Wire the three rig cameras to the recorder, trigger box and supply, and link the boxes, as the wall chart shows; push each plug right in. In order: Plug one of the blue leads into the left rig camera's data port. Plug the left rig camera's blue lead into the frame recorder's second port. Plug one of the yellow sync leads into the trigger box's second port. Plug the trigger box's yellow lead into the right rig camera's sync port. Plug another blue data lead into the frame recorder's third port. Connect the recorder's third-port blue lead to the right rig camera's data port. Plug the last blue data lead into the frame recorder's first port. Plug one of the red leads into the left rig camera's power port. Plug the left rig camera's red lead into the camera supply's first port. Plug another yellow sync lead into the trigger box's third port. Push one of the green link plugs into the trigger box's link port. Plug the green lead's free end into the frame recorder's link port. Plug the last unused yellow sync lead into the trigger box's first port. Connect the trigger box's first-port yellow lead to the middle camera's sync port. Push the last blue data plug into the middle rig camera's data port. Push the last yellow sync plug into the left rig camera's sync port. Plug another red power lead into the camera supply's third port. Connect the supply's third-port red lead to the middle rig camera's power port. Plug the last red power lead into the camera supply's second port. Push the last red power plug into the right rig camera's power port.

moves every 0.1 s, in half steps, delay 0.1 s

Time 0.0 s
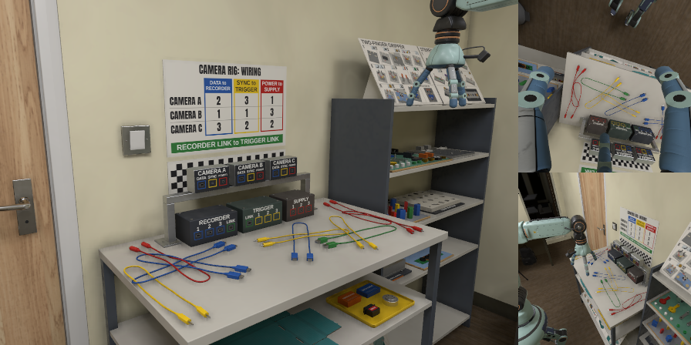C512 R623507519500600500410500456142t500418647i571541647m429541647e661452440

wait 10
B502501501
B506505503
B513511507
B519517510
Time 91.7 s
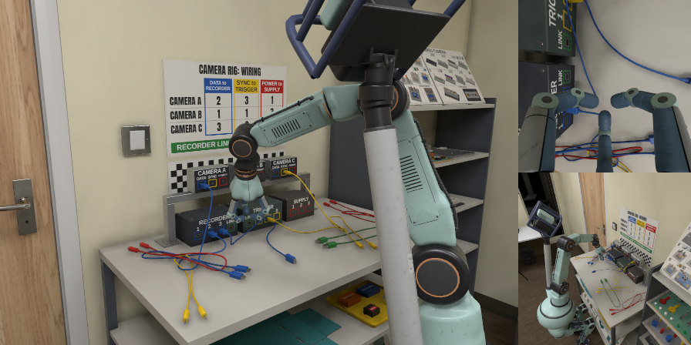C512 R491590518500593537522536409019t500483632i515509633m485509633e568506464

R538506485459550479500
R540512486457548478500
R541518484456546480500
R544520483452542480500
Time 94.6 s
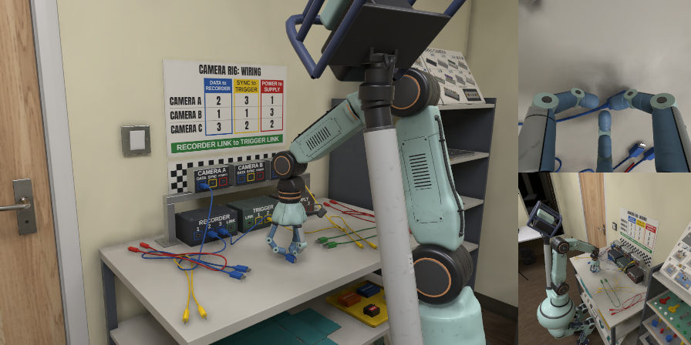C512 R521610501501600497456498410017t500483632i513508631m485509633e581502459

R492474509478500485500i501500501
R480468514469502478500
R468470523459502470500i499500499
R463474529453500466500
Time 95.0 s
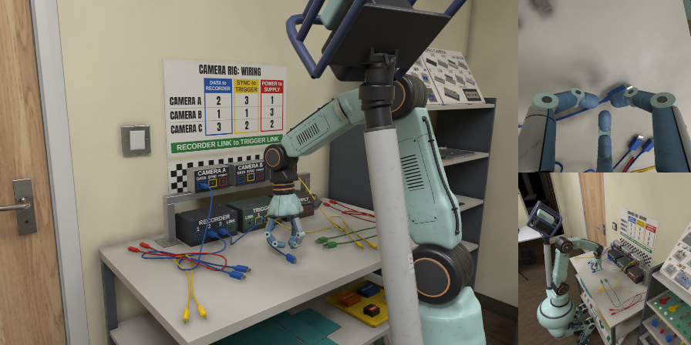C512 R520605502512598482455489411019t500483632i516508634m485509633e574504465

R466482527458498472500
R476488518470498483500
R489494507484500491500
R497498501
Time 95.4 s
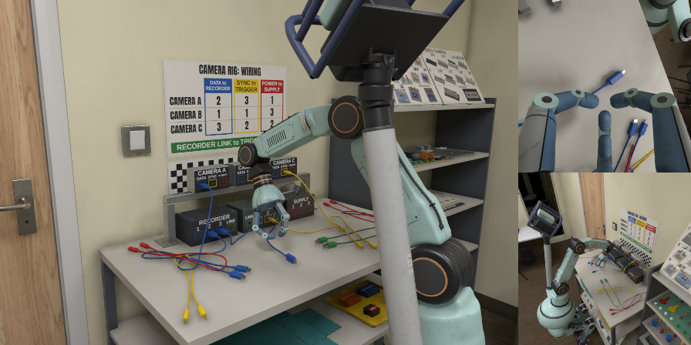C512 R513600507530585456452473416018t500483632i515508633m485509633e557516480

hold
hold
R507510492
R514522483498502499500
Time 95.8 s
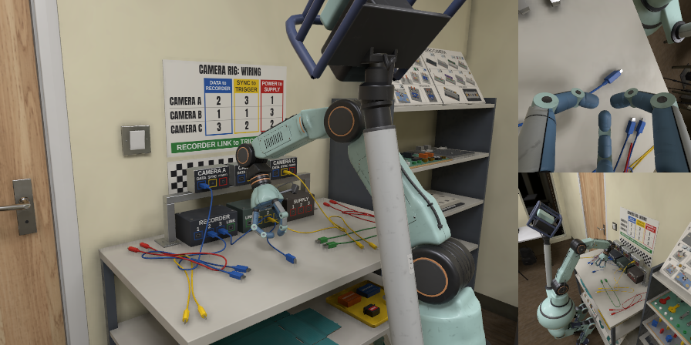C512 R513600507531583454451472417018t500483632i515508633m485509633e555518481

R521536475500504500500
R524544470500504500500
R519542474
R511536485500502500500
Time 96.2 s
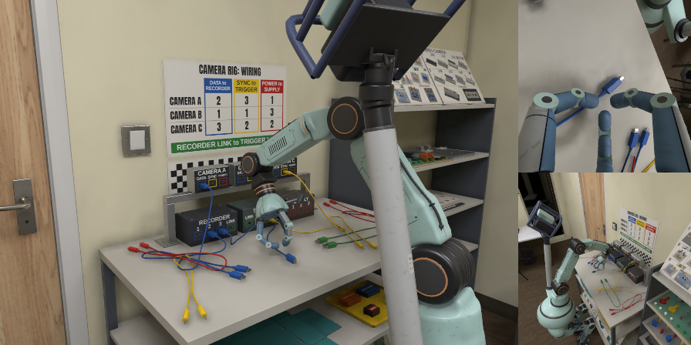C512 R517607502530583453450472418018t500483632i515508633m485509633e557516480

R505524496
R503514499
R500510500
hold
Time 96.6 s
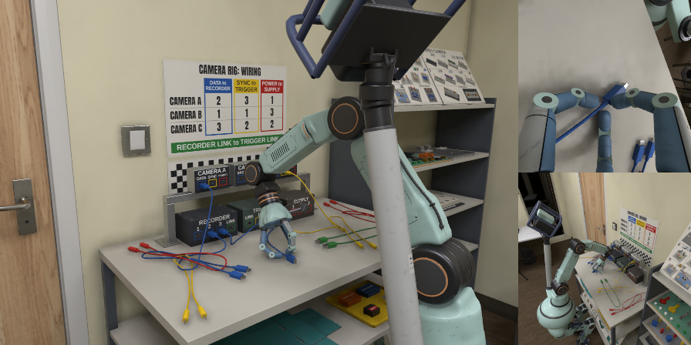C512 R519612500530583452449472419019t500483632i516510631m485509633e557516480

Ri499499502
Ri498498503
Rt500505500i501500502m504497500
R500506500
R500504500t500504500i502501502m505497500
R501506498t500504500m505498500
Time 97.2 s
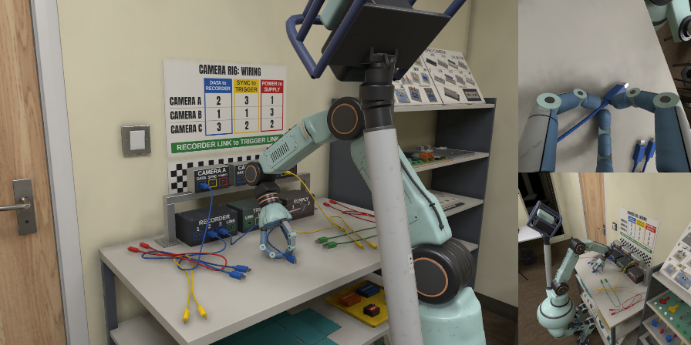C512 R519612500530583452449472419015t500486632i516510631m488507633e557516480

Rt500504501m505498500
R501508498t500504500i502501502m505497500
Rt500500499m501499499
R501508498t500502498i498498500m504497497
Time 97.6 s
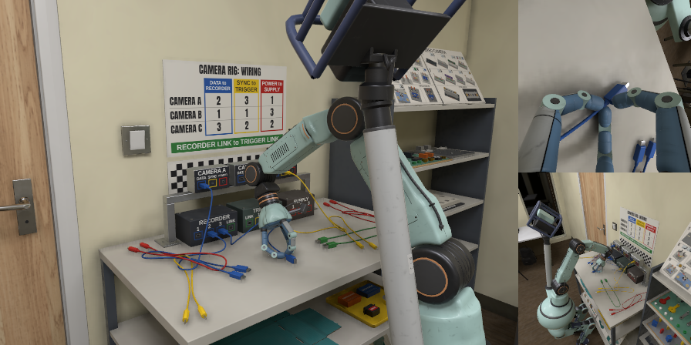C512 R519613500530583452449472419010t500490633i518511631m492505634e557516480

Rt500504497i495497499m506496495
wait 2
R501502498t500503498
R501498498
R500490500
R500482500
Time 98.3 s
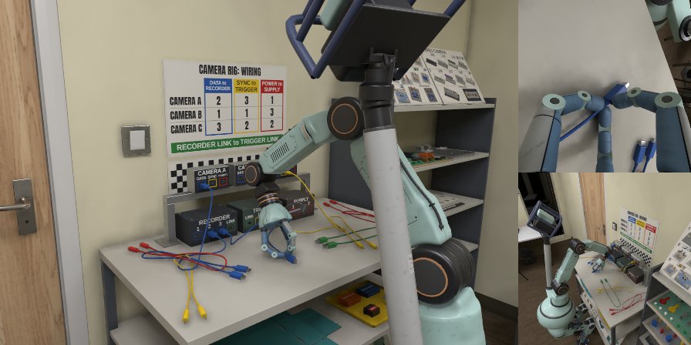C512 R519612500530583452449472419009t500490632i517510630m492505633e557516480

R500474500i498499500
R500468500t500502499i500500501m504497497
R500470500i501501501m503497498
R500480500
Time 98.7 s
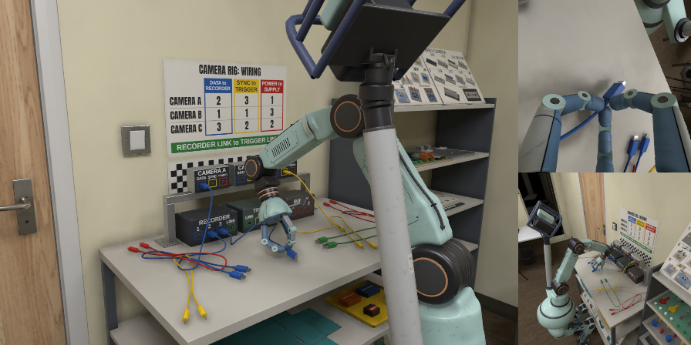C512 R519607500530583453449472419006t500491632i514508630m493505633e559514478

R500490500
R500496500
hold
hold
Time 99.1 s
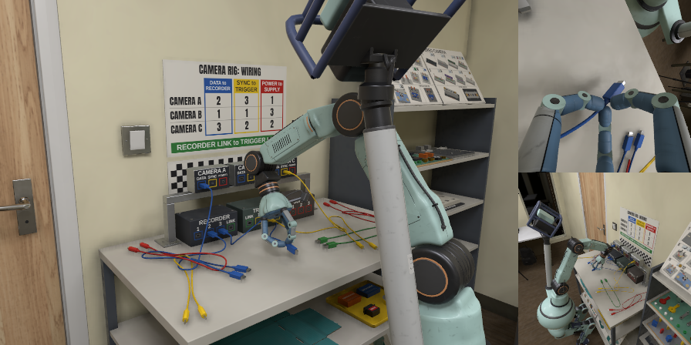C512 R519604500530583453449472419007t500491632i514509631m493505633e560514478

R501490498
R503480495498504499500
R516478479498518496500
R531478465497534494500
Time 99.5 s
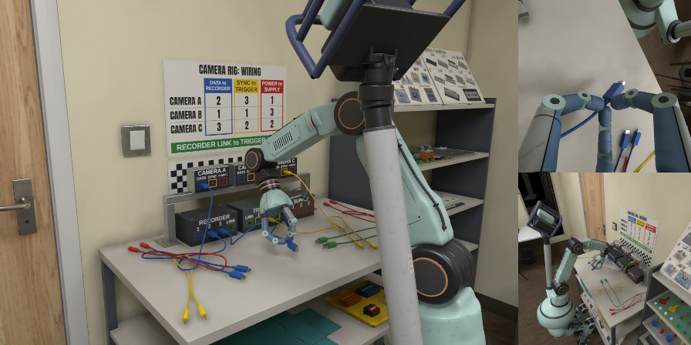C512 R520601499529582451446472421007t500491632i514509631m493505633e560513477

R542476455496550491500
R544472456494562487500m504497497
R535456474490566485500t500503499i499499500m505497497
R526440499488566484500t500504498m505496496
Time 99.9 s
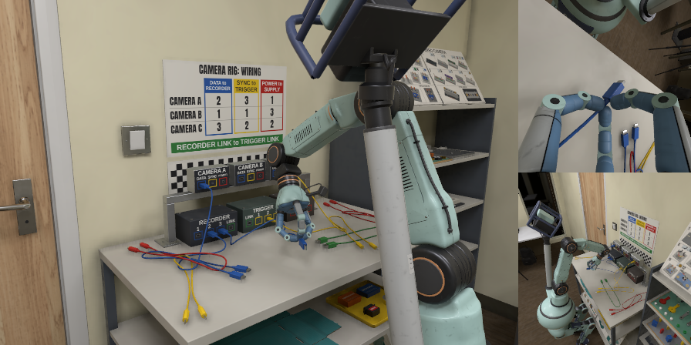C512 R527597490516580441422474443007t500491632i514509631m493505633e570507470

R530444528487564483500
R542458551484562484500i498499499m506496496
R552470566481562485500
R555476573481562485500
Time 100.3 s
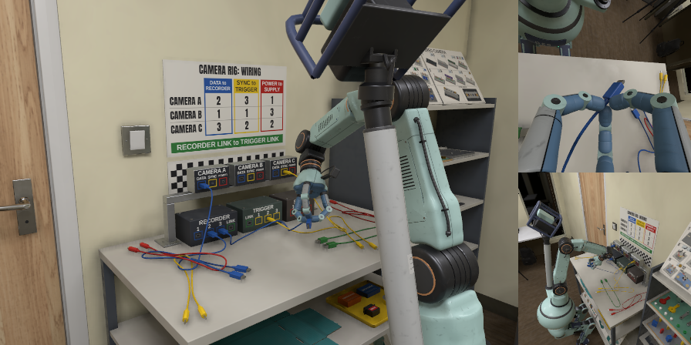C512 R534585495493573432402481491006t500491633i513508630m493505633e577504467

R551482577479560484500t500504498
R547488584477562484500
R539496589474562485500
R535500591474560485500m506495496
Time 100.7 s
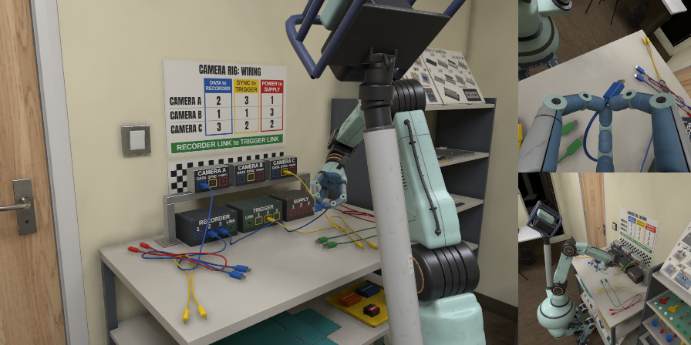C512 R544580512467564430408495539005t500492633i512507630m493506633e579507476

R530502593471558486500
R529504595469558489500
R528504596467558493500
R521506597466556495500
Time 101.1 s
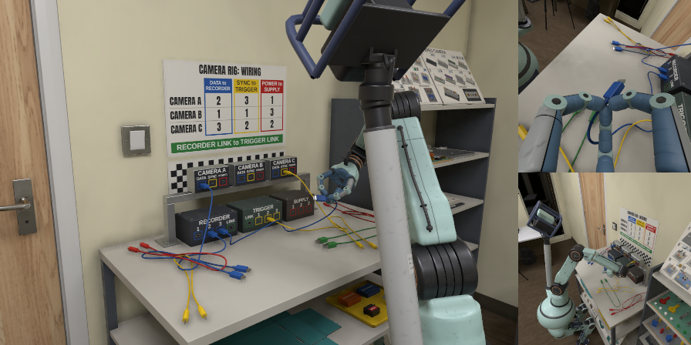C512 R552580536440552439439519577005t500492633i512507630m494505633e583513491

R511508598464556495500t500504497
R501512599463556497500
R496514601462554499500
R494514600461554503500
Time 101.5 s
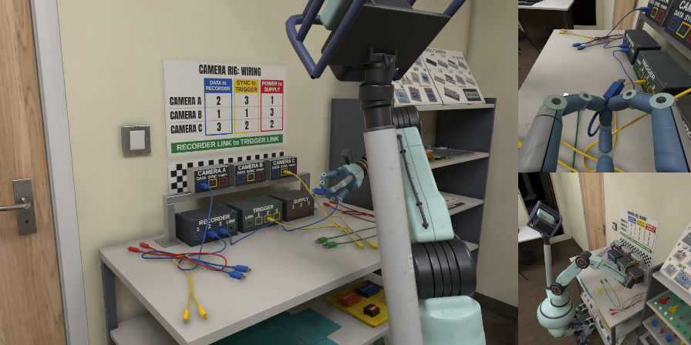C512 R554581558419539456474544586004t500492633i512507630m494505633e590523504

R492514603459554507500
R491512601460550510500
R490514595462546511500
R487516587466540511500
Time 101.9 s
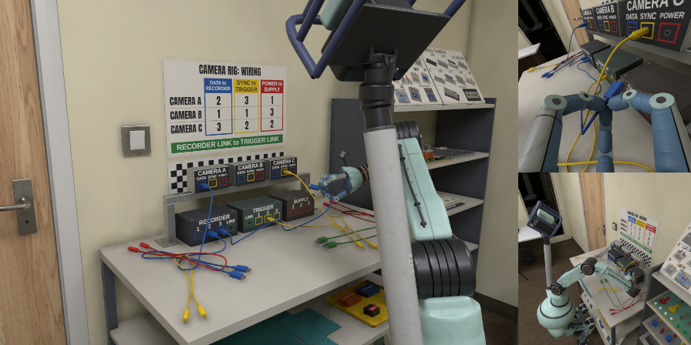C512 R553584581405525479502569573004t500492633i512507630m494505633e595532514

R485516563479526509500
R484518541490516506500
R482518527496508502500
R484518521
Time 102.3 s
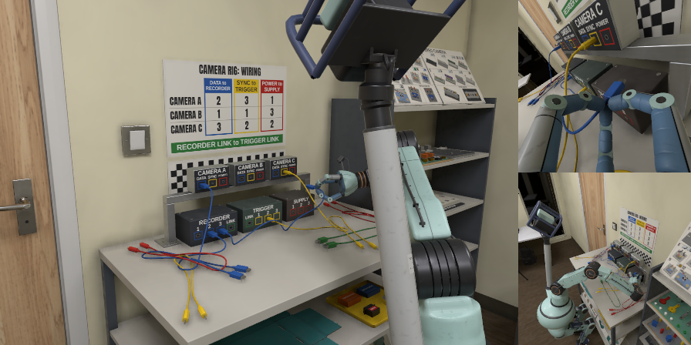C512 R550586593402518491509579561004t500492633i512507630m494505633e596540519

R488514514t500503498i501500501m504495497
R492510507m504496497
R495504504
hold
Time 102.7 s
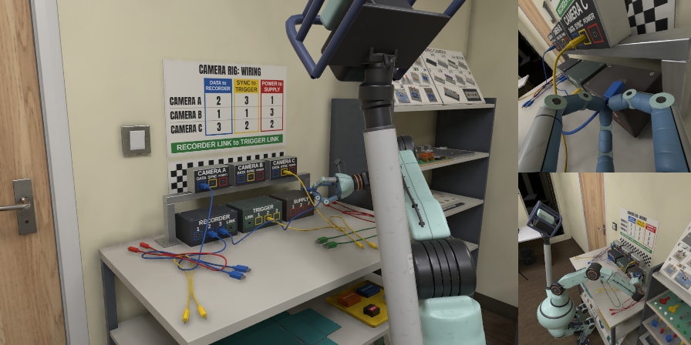C512 R548590596402517492509579561005t500492633i513507630m494505633e595543522

hold
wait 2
R498502499
R498506499
R500508500
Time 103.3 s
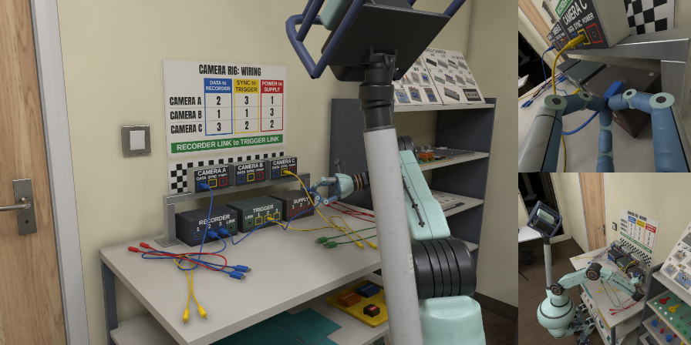C512 R548590596402517493509579561005t500492633i513507631m494505633e595544522

R500510500
R500508500
R500506500
hold
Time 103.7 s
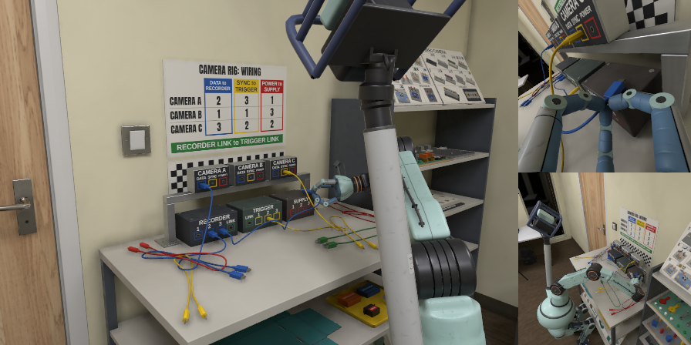C512 R547592596402517493509579561005t500492633i513507631m494505633e595544522

hold
hold
R500502500
R500504500
hold
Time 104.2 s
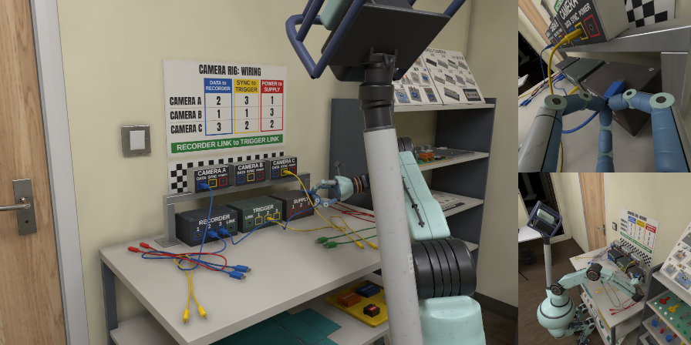C512 R547592596402517493509579561005t500492633i513507631m494505633e595545522

R500502500
R500502500m505495496
Rt500504498i499500500
Rt500504497i499499499
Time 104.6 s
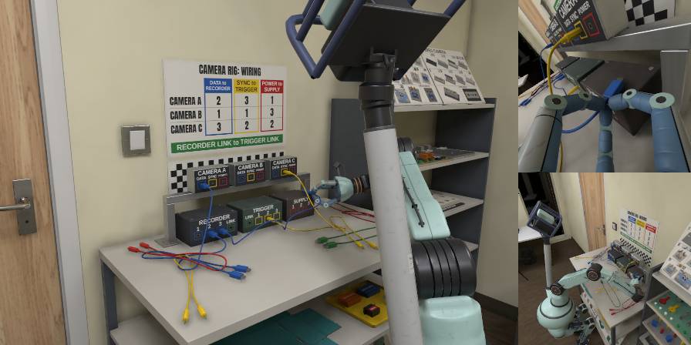C512 R548593596402517493509579561005t500492633i513507631m494505633e595545522

Rm506495495
hold
R500502500t500503498i501501501m504496497
R500504500
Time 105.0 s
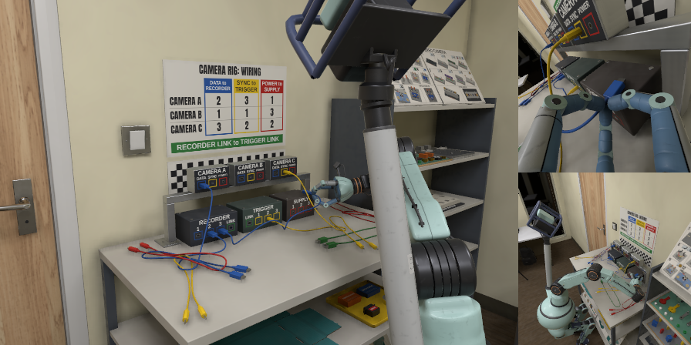C512 R547593596402517493509579561004t500492633i512507630m494505633e595545522

hold
R500504500t500504498i500500501
Rt500504497i499500500m505495496
Rt500505497m506495495
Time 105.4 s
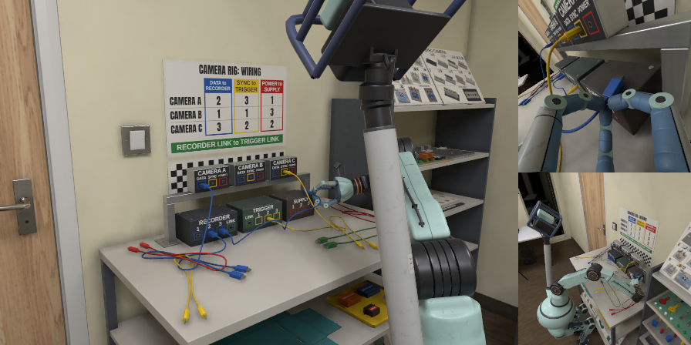C512 R548593596402517493509579561004t500492633i513506630m494505634e595545523

Ri498500499m507494494
Rt500506496i497500499
R497504501i497499499
Rm508494494
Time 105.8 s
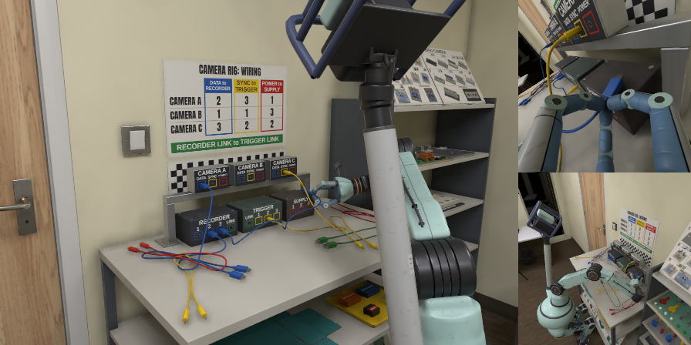C512 R548593596402517493509579561003t500492633i511505630m494505634e595545523

R500506500t500506496
R500506500508500491500
R500504500515500481500
R498502499517500478500
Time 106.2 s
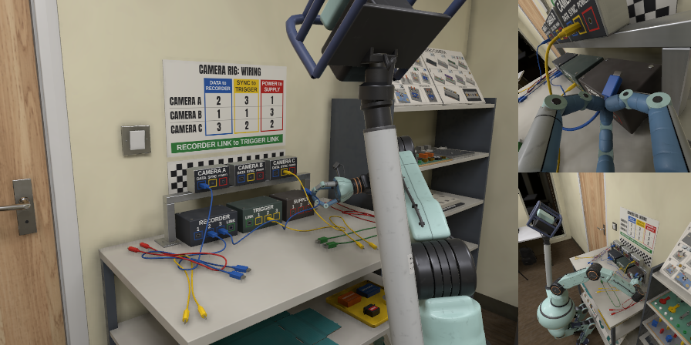C512 R548594596403522493513575564002t500492633i510504629m495506634e595544522

R498502499518500476500
R498500499519500474500
R498500499519500474500
R498502499518500476500
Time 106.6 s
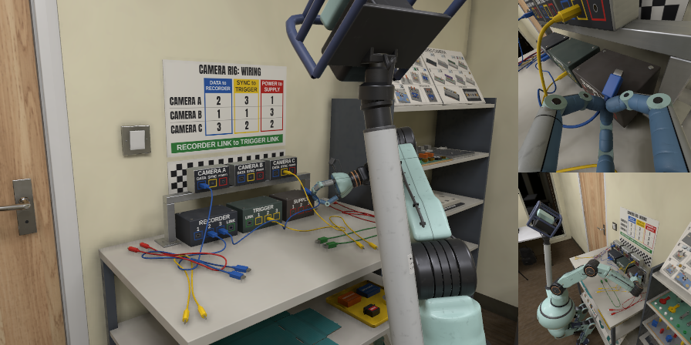C512 R548594596408539498525562574001t500492633i509505629m496506634e593538518

R498502499518500476500t500506497i501500501m506494495
R498500499518500476500
R498500499519500474500
R498500499518500476500t500507496i499499500m507493493
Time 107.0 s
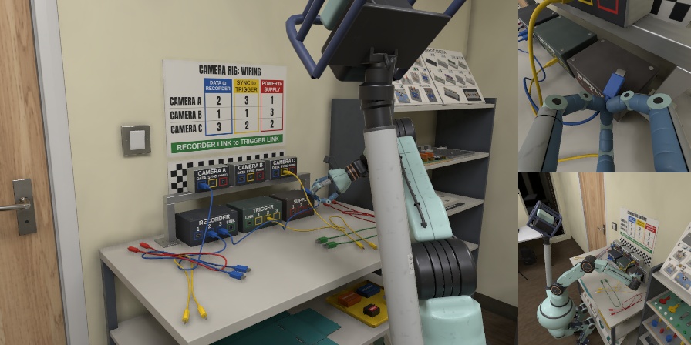C512 R548594596415553504534548581002t500492634i510506629m496506634e590531512

R498500499518500476500
R498502499518500476500
R498502499518500476500
R498502499518500476500
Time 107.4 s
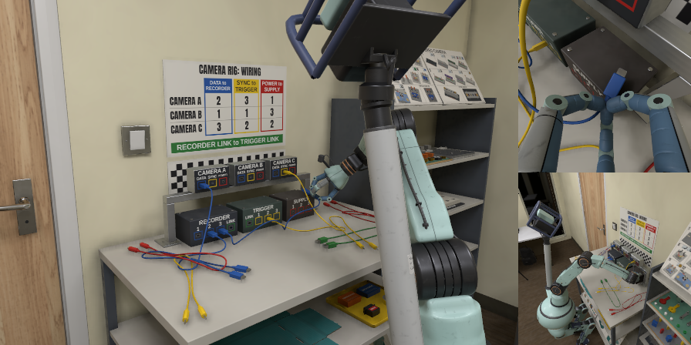C512 R548594596427567513541527587001t500492634i509506629m496506634e587525506

R498502499518500476500
R498502499519500474500
R497502498519500474500
R498502499518500476500
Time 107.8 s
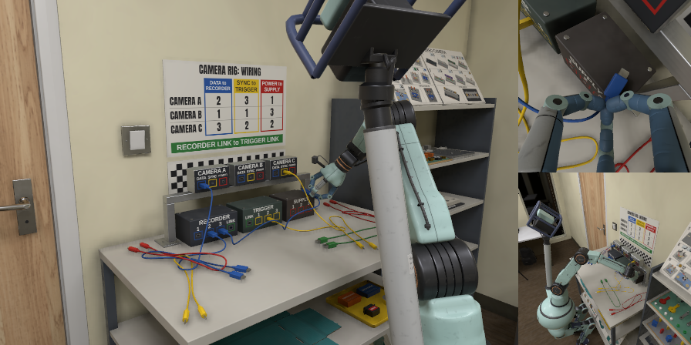C512 R548594596440577524544507589001t500492634i510506629m496506634e584519499

R498502499518500476500
R498502499518500476500
R497504498518500476500m507492493
R498504499518500476500
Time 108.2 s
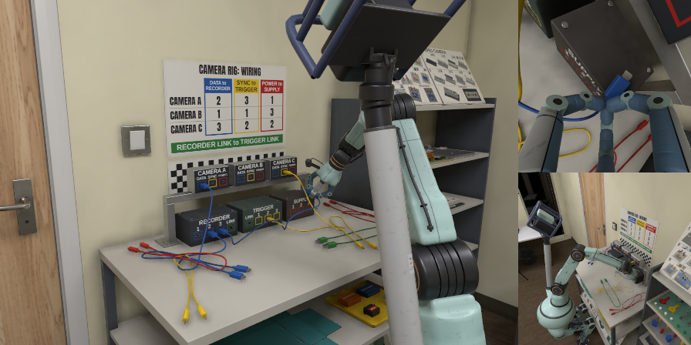C512 R548594596454582535543486589001t500492634i510506629m496506634e581515492

R499504497517500478500
R498504499510502487500
R498504499503502495500
Rt500505496i500500501m505493494
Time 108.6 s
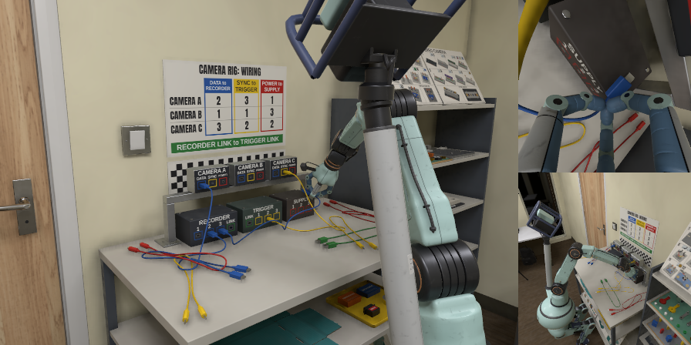C512 R548594596464583543541472587001t500493634i510506629m496506634e579512487

Rt500506496i500499501m506493494
Rt500505496m505493495
hold
R500504500
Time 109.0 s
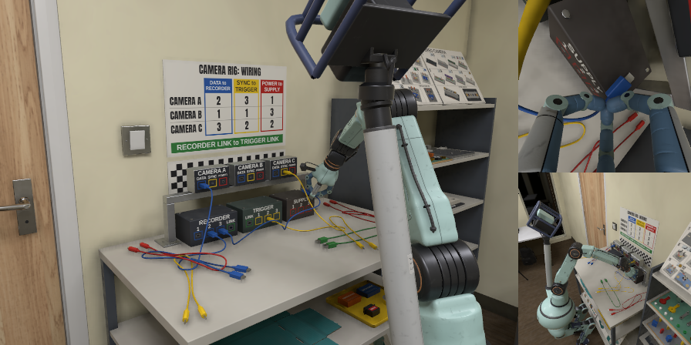C512 R548594596465583544541472587001t500493634i510506629m496506634e579512487

R500496500
R502486497
R514480483
R527478469t500505497i501501501m504494496
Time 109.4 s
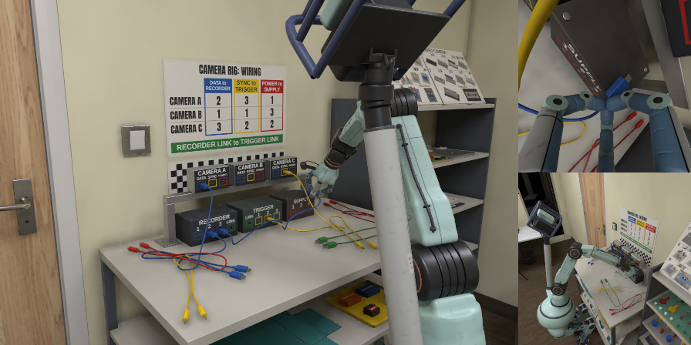C512 R548592596465583543541472587002t500493634i510506630m496506634e579512486

R522486473t500504497
hold
hold
Rt500505497m505493495
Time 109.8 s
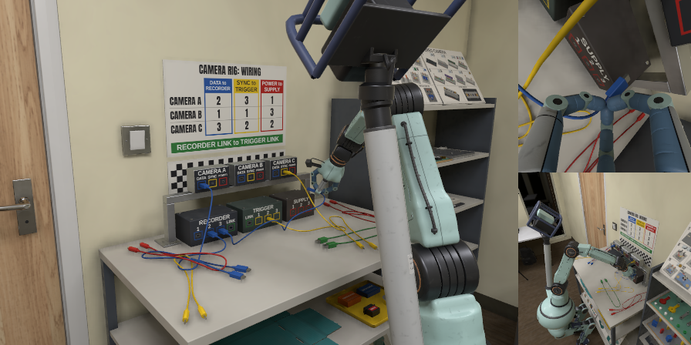C512 R552590591465583544541472587002t500492634i511506630m496506634e580509481

Ri499499500
hold
R500498500
R498486499
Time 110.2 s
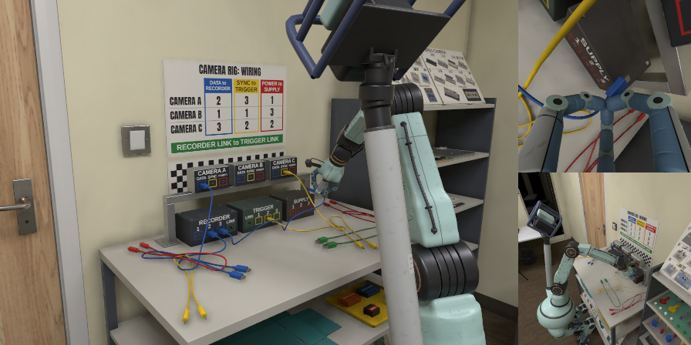C512 R552590591465583543541472587002t500492634i510506631m496506634e580509481

R495470497t500506496
R485448487500504500500
R468430475498508499500
R451422461495512497500
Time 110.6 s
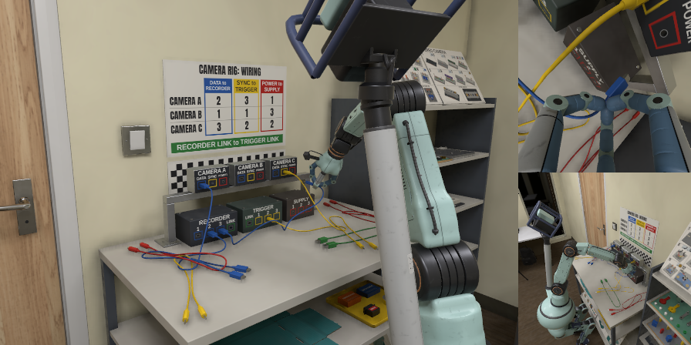C512 R549581590466583544543472586002t500493634i510506631m496506634e580508478

R436422450495514497500
R425440441495516497500
R420460438495516497500
R429484455497512498500
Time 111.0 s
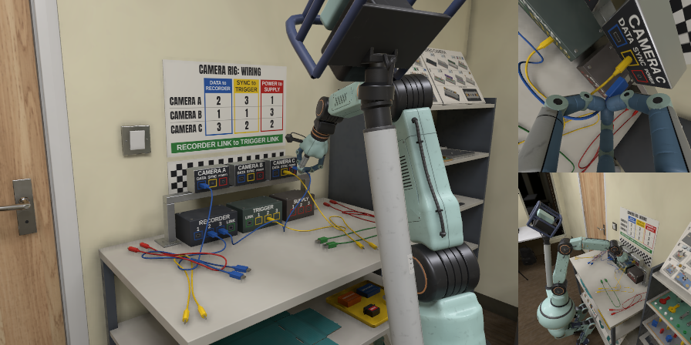C512 R535567578473586544552474582002t500493634i510506631m496506634e579504468

R442504472496508500500m506493495
R460516493
R476522510i499500499
R488520514
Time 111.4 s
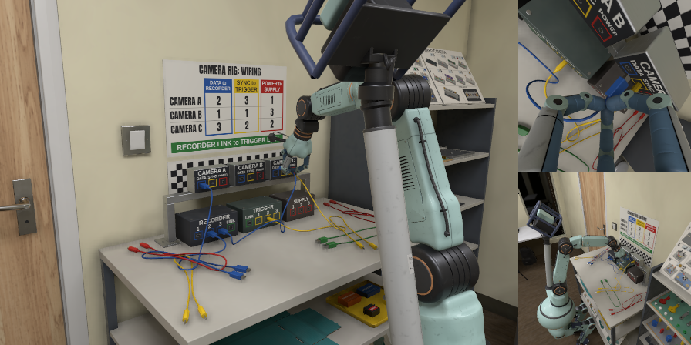C512 R523568574476587544556475579002t500493634i510506631m496506634e578504467

R492512509
R497506505t500505497i501500500m505493495
Ri501501501m504494496
hold
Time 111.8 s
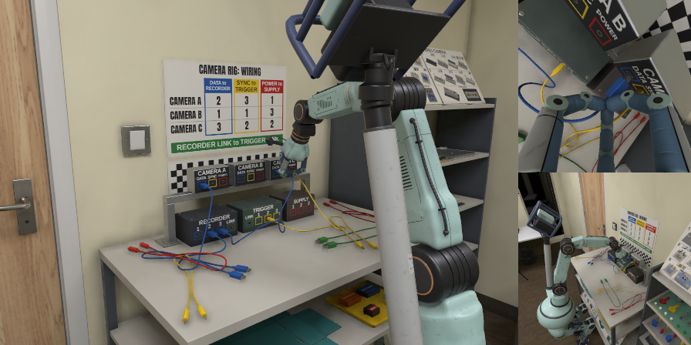C512 R522570575476587544556476579002t500493634i511506630m496506634e576505470

R500500500
R499500502
R494500506498502496500i499499500m505493495
R491502511495502493500t500506496i499499499m506493494
